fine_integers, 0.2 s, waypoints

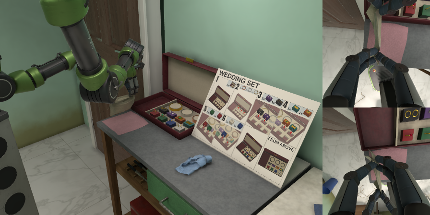R 589 -17 917, 7 -3 -100, -37 -93 0, 0, tips 0 -6 146, 12 6 147, -12 5 148. L 487 23 916, 31 -12 -94, -36 -93 0, 0, tips 0 7 147, 12 -5 148, -12 -6 147. Camera -424 -798 1514, 75 46 -47, 51 -86 -4
58905,-1712,91665,30722,-5834,1107,0,0,-638,14578,1152,581,14688,-1151,481,14769,48718,2253,91566,29865,-5649,5118,0,0,705,14670,1152,-541,14840,-1151,-590,14695

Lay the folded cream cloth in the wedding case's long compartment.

59129,-1786,91679,30723,-5836,1112,0,0,1033,13759,1151,-592,14130,-1152,-943,14083,48851,2155,91501,29868,-5645,5118,0,0,-314,14245,1151,477,14421,-1152,43,14480
